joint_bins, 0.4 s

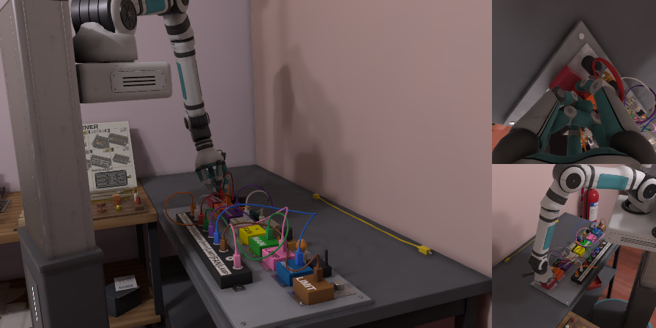R joints -40 69 95 144 -32 8, 457 230 61, 6 -35 -93, -44 -85 29, 17, tips 0 12 129, 14 -2 147, -14 -19 84, -7 12 146, 15 8 110. Torso joints 937. Base. Camera -277 -1054 445, 54 82 -19, 83 -56 -4

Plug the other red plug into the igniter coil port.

129 126 130 127 128 128 20 128 128 128 128 128 128 128 128 128 128 128 128 128 128 128 128 128 128 128
